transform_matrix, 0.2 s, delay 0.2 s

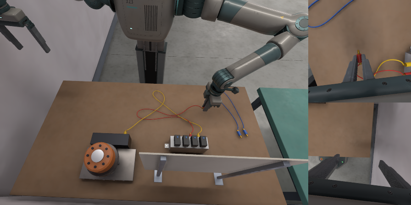R 371 -473 370, 0 0 -100, 0 -100 0, 128. L 383 403 70, 0 0 -100, 99 13 0, 14. Base. Camera 846 167 817, -52 -8 -85, -16 99 1
right matrix: 1.000 -0.001 -0.001 0.371 -0.001 -1.000 0.001 -0.473 -0.001 -0.001 -1.000 0.370; gripper: 0.128
left matrix: -0.128 0.992 0.000 0.383 0.992 0.128 0.003 0.403 0.003 0.000 -1.000 0.070; gripper: 0.014
base: 0.000 0.000 0.000

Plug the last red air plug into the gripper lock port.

right matrix: 1.000 -0.001 -0.001 0.372 -0.001 -1.000 0.001 -0.473 -0.001 -0.001 -1.000 0.369
left matrix: 0.190 0.982 -0.002 0.421 0.982 -0.190 0.005 0.287 0.004 -0.002 -1.000 0.089; gripper: 0.000
